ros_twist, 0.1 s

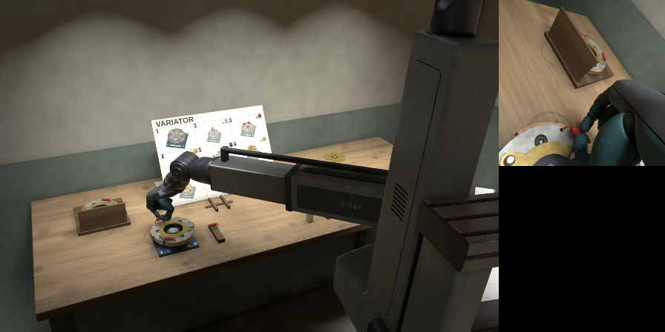R 540 600 907, -5 -3 -100, 75 66 -5, 0, tips 18 37 104, 19 55 103, 7 33 76, -8 29 69, -17 30 61. Base. Camera -611 586 1674, 87 -19 -46, -21 -98 2

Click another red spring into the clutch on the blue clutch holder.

twist: {linear: {x: 0.000, y: 0.000, z: 0.000}, angular: {x: -0.13, y: 0.19, z: -0.07}}
gripper: {position: 0.000}
thumb: {thumb_x: 0.000, thumb_y: 0.000, thumb_z: 0.000}
index: {index_x: 0.000, index_y: 0.000, index_z: 0.000}
middle: {middle_x: 0.000, middle_y: 0.000, middle_z: 0.000}
ring: {ring_x: 0.000, ring_y: 0.000, ring_z: 0.000}
little: {little_x: 0.000, little_y: 0.000, little_z: 0.000}
cmd_vel: {linear: {x: 0.000, y: 0.000}, angular: {z: 0.00}}
